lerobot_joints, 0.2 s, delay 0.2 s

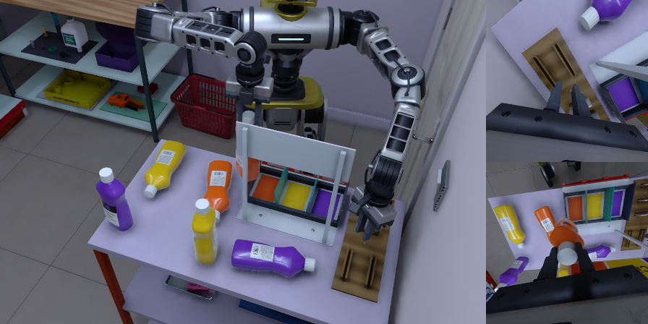R joints 123 34 -102 99 -63 93 -104, 417 -126 316, 0 -1 -100, 22 97 -1, 33. L joints 91 18 -109 44 -73 70 -41, 627 175 106, 10 -10 -99, -90 -43 -5, 20. Torso joints 479. Base. Camera 1347 -135 1103, -70 0 -72, -1 100 0
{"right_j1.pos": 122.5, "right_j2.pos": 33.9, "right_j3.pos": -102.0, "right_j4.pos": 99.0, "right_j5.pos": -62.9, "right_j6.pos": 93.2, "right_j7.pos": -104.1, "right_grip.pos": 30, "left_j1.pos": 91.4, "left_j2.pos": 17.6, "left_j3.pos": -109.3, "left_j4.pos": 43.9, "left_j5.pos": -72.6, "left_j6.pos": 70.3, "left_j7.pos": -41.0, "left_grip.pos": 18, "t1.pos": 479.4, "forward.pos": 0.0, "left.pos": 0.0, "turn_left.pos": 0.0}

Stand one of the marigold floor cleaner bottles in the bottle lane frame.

{"right_j1.pos": 120.9, "right_j2.pos": 30.2, "right_j3.pos": -98.7, "right_j4.pos": 97.3, "right_j5.pos": -63.1, "right_j6.pos": 94.2, "right_j7.pos": -119.1, "right_grip.pos": 20, "left_j1.pos": 91.4, "left_j2.pos": 17.8, "left_j3.pos": -109.4, "left_j4.pos": 44.2, "left_j5.pos": -72.6, "left_j6.pos": 70.2, "left_j7.pos": -40.9, "left_grip.pos": 18, "t1.pos": 479.9, "forward.pos": 0.0, "left.pos": 0.0, "turn_left.pos": 0.0}
